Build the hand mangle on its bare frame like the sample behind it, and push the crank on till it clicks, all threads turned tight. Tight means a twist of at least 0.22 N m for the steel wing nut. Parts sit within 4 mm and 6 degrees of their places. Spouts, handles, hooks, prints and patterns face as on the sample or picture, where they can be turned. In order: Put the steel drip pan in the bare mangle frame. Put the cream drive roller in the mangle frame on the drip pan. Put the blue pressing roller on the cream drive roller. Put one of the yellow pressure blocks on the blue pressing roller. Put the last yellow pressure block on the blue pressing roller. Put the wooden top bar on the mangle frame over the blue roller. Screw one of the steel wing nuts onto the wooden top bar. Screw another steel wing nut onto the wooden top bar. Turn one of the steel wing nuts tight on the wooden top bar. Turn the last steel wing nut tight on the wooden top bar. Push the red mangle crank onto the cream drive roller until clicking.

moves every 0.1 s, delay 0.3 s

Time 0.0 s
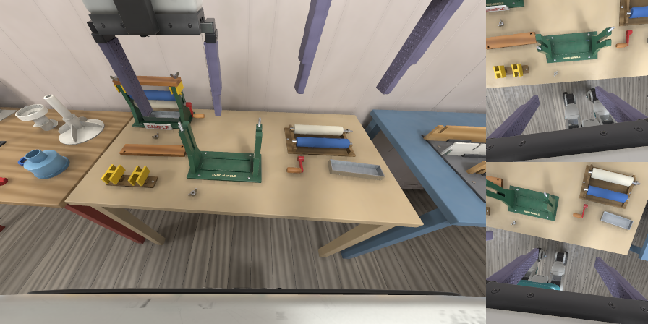C551 R540534315500600500600500500128e595481266 L469548319500600500600500500128e406492280

hold
B500500505
B500500516
B500500532
R498500500 B500500547
L498500500 B500500558
B500500565
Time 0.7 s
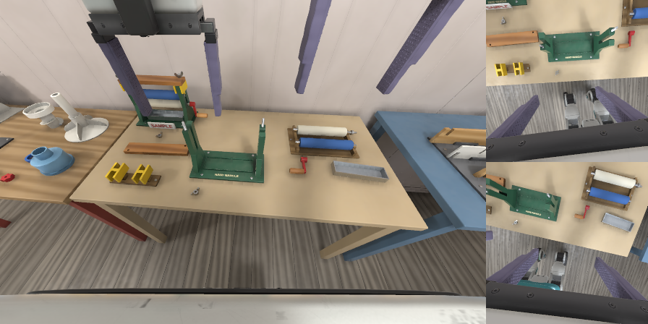C551 R539534315500600500600500500128e595481266 L469548319500600500600500500128e406492280

B500500569
B500500568
B500500562
B500500552
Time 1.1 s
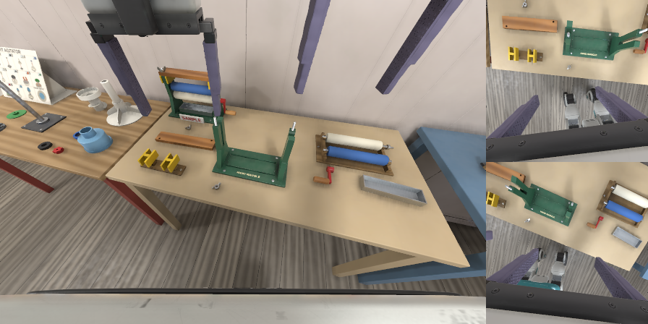C551 R539534315500600500600500500128e595480267 L469548319500600500600500500128e405492280

B500500539
B500500525
R501500500 L501500500 B501500508
R502500500 L502500500 B508500490
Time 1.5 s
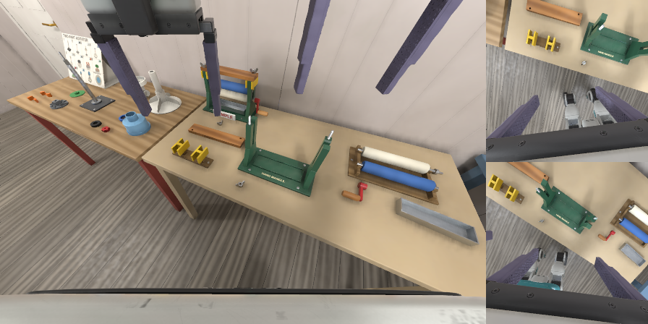C551 R539534315500600500600500500128e595480267 L469548319500600500600500500128e406492280

B519500473
B532499458
B542498445
R501501501 L501501502 B548497437
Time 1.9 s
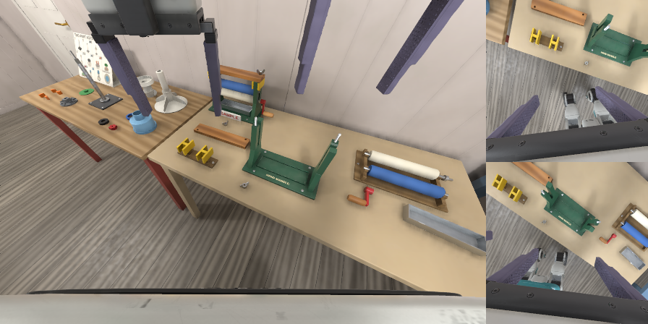C550 R540534315500600500600500500128e595481267 L469547319500600500600500500128e406492281

B550497434
B549497435
B544497441
B536498452
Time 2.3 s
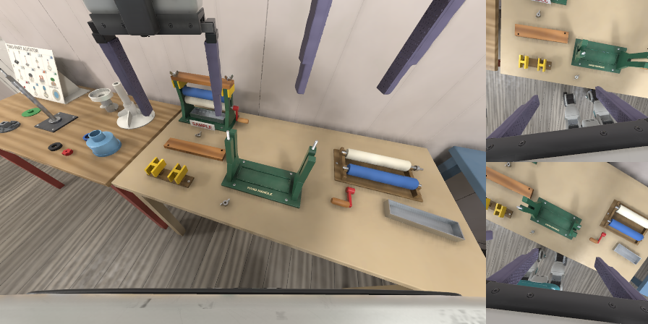C551 R540534315500600500600500500128e596481266 L470548319500600500600500500128e406492280

B525499467
B511500484
R498499499 L498499498
hold
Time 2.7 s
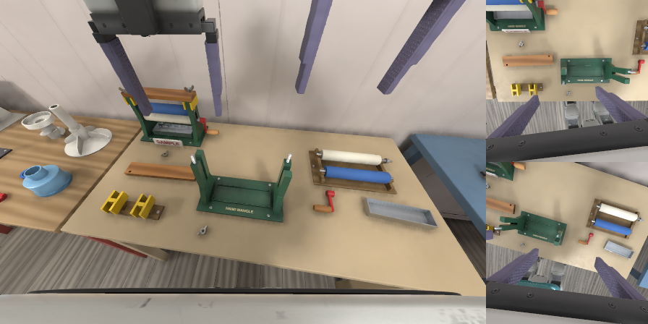C551 R540535315500600500600500500128e595481266 L469548319500600500600500500128e406492280

hold
hold
hold
hold
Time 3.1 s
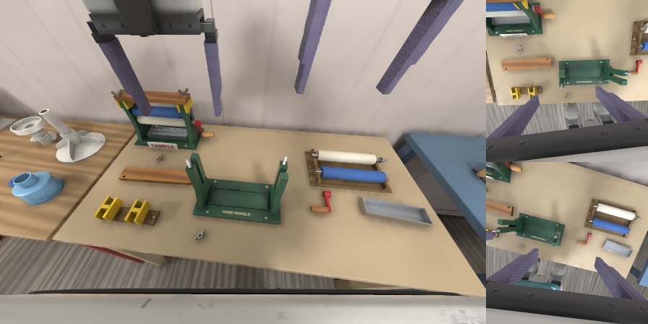C551 R539534315500600500600500500128e595481267 L469548319500600500600500500128e406492280

R506506499500504500460 L495506498500500500460
R515513498500508500460 L488514496500501500460
R525521497500514500460 L480523493500501500460
R533528495500518500500 L473530491500501500460
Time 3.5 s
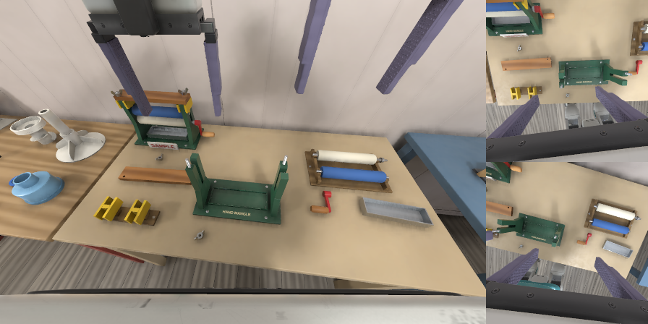C551 R540535315500600500600500498128e596481266 L468549319500600500600500500128e405492280

R537533494500521500460 L469535489500502500460
R539534495500522500480 L468537489500502500500e469519486
R539534495500522500500e531527488 L468537489500502500500e471519484
R539535494500521500500e532535490 L468537489500502500500e472522483
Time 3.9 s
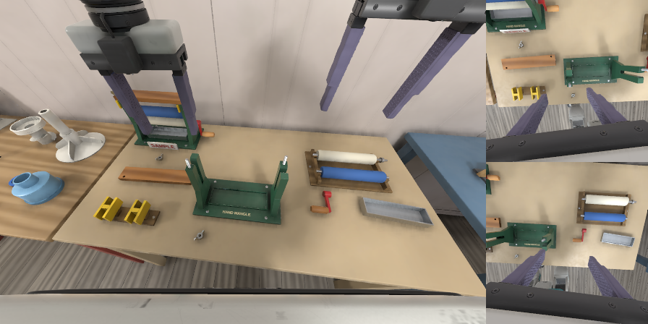C551 R554547313500600500596500472088e608487261 L458561315500600500600500498069e393499276

R540535494499522499500e529534487 L467537489499502500500e473523482
R539534495499522499500e526534485 L467537489499502501500
R538534495500522499500e523535484 L467537489500502501500
R539535495500522500500e521537482 L468537488
